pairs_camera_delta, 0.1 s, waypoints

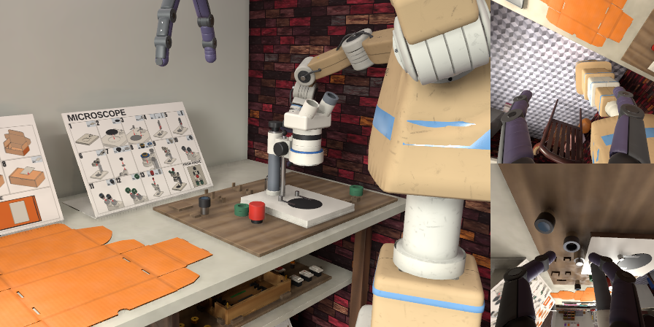R 116 -10 1526, -33 94 -7, 67 18 -72, 52, tips 0 -35 146, 0 34 147. L -78 -151 665, -1 97 24, 34 -22 91, 126, tips 0 75 146, 0 -74 147. Base. Camera 452, 1 -97 -24

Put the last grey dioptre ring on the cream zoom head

R: position x=-5 y=+14 z=+1 rotation rx=+0.0 ry=+0.4 rz=+0.3 grip=+1 thumb thumb_x=+0 thumb_y=+0 thumb_z=+0 index index_x=+0 index_y=+0 index_z=+0 | L: position x=+0 y=+0 z=+0 rotation rx=+0.1 ry=+0.0 rz=+0.0 | base forward=+0 left=+0 turn_left=+0.1
